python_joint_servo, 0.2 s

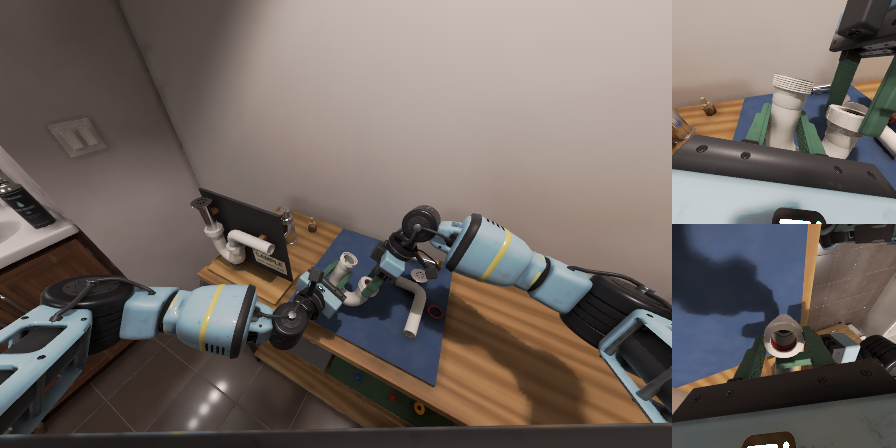R joints 71 35 -69 95 -90 77 165, 446 -91 964, -12 47 -88, -91 31 28, 51. L joints 75 27 -108 107 -30 -53 -93, 491 -22 966, 81 -55 -19, -58 -75 -31, 35. Torso joints 511. Base. Camera 106 -1 1447, 77 -1 -64, -1 -100 0
right.servo_j([1.242, 0.616, -1.209, 1.657, -1.571, 1.342, 2.882])
right.gripper.move(0.051)
left.servo_j([1.314, 0.470, -1.880, 1.871, -0.528, -0.933, -1.624])
left.gripper.move(0.035)
torso.move(0.511)
base.move(0.000, 0.000, 0.000)

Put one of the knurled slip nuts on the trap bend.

right.servo_j([1.242, 0.615, -1.209, 1.657, -1.571, 1.342, 2.882])
right.gripper.move(0.042)
left.servo_j([1.315, 0.470, -1.880, 1.870, -0.521, -0.938, -1.627])
left.gripper.move(0.025)
